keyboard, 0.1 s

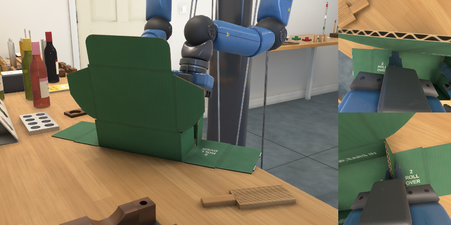R -166 351 899, -20 89 -41, -90 0 43, 7. L 35 276 769, -17 93 -32, -89 -1 46, 0. Base. Camera 371, 0 30 95, 100 0 0

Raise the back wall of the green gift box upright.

R> x6
